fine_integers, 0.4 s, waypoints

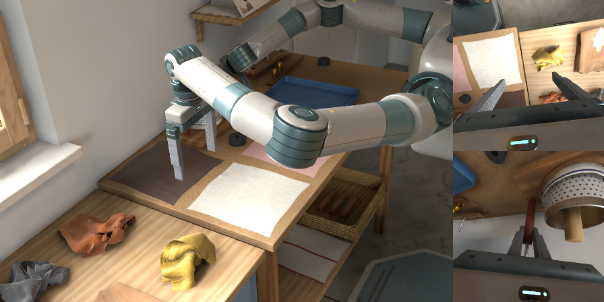R 835 -16 134, 69 -38 -62, 49 87 0, 23. L 529 533 227, 0 0 -100, 0 100 0, 128. Base. Camera -193 1446 990, 48 -69 -54, -85 -53 -7
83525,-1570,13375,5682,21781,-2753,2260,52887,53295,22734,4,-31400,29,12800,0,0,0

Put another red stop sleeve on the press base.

83544,-1585,12316,5686,21774,-2754,1420,52896,53268,22741,4,-31410,14,12800,-2,8,3
